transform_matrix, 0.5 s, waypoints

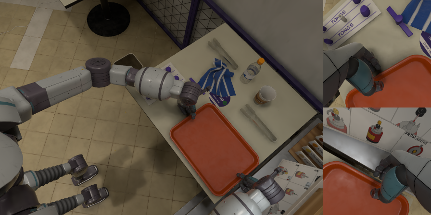R 865 -438 785, -6 57 -82, 9 -82 -57, 39, tips 21 31 153, 34 90 155, 9 90 154. L 820 -17 788, 6 -58 -81, 8 -81 59, 39, tips 21 -31 152, 33 -89 155, 9 -93 154. Base. Camera 477 -228 1884, 19 27 -94, 87 -49 3
right matrix: 0.994 0.086 -0.064 0.865 0.107 -0.817 0.567 -0.438 -0.004 -0.570 -0.821 0.785; gripper: 0.039; thumb: 0.021 0.031 0.153; index: 0.034 0.090 0.155; middle: 0.009 0.090 0.154
left matrix: 0.995 0.085 0.060 0.820 0.104 -0.806 -0.582 -0.017 -0.001 0.585 -0.811 0.788; gripper: 0.039; thumb: 0.021 -0.031 0.152; index: 0.033 -0.089 0.155; middle: 0.009 -0.093 0.154
base: 0.000 0.000 0.000

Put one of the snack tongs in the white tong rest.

right matrix: 0.991 0.106 -0.079 0.869 0.132 -0.814 0.566 -0.429 -0.004 -0.571 -0.821 0.847; gripper: 0.048; thumb: 0.021 0.025 0.153; index: 0.034 0.094 0.155; middle: 0.009 0.093 0.154
left matrix: 0.995 0.085 0.059 0.819 0.103 -0.806 -0.583 -0.017 -0.002 0.586 -0.811 0.839; gripper: 0.048; thumb: 0.021 -0.025 0.153; index: 0.034 -0.092 0.155; middle: 0.009 -0.094 0.154
